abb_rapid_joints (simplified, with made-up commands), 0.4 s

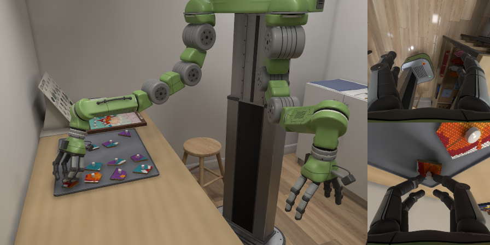R joints 11 23 36 33 36 -77 -98, 729 -263 42, 48 14 -86, -27 96 0, 17, tips 18 -17 147, 18 17 147, -18 17 147, -18 -17 146. L joints 47 -29 80 61 122 145 -125, 336 465 97, 0 0 -100, 93 -36 0, 126, tips 18 74 147, 18 -74 147, -18 -74 147, -18 74 147. Torso joints 709. Base. Camera 1050 674 601, -66 -66 -37, -71 71 -1
T_ROB_R: MoveAbsJ [10.8,23.3,35.7,33.2,36.2,-77.2,-97.7], v10, fine, tool0;
T_ROB_R: g_MoveTo 17.2;
T_ROB_R: Set_thumb [18.4,-16.6,146.8];
T_ROB_R: Set_index [18.4,16.6,147.0];
T_ROB_R: Set_middle [-18.4,16.7,146.5];
T_ROB_R: Set_ring [-18.4,-16.7,146.5];
T_ROB_L: MoveAbsJ [46.5,-29.1,79.8,61.0,122.1,145.4,-125.4], v10, fine, tool0;
T_ROB_L: g_MoveTo 126.1;
T_ROB_L: Set_thumb [18.4,74.0,146.6];
T_ROB_L: Set_index [18.4,-74.1,146.5];
T_ROB_L: Set_middle [-18.4,-74.1,146.5];
T_ROB_L: Set_ring [-18.4,74.1,146.5];
Set_torso [709.0];
Set_base [0.0,0.0,0.0];

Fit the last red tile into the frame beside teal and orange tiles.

T_ROB_R: MoveAbsJ [10.7,23.5,34.9,33.0,35.9,-76.1,-98.1], v20, fine, tool0;
T_ROB_R: g_MoveTo 0.0;
T_ROB_R: Set_thumb [18.4,-8.5,145.1];
T_ROB_R: Set_index [18.4,6.7,144.3];
T_ROB_R: Set_middle [-18.4,8.1,144.6];
T_ROB_R: Set_ring [-18.4,-8.6,144.6];
Set_base [0.1,0.0,0.0];
